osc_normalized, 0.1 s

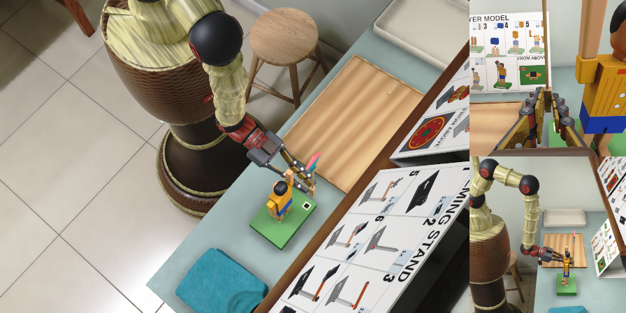R 593 41 133, 91 22 -36, 23 -97 0, 13. Base. Camera 1010 -304 1541, -39 16 -91, 59 80 -12

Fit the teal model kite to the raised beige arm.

[0.007, -0.019, -0.070, 0.000, 0.000, 0.000, 0.88, 0.000, 0.000, 0.000]
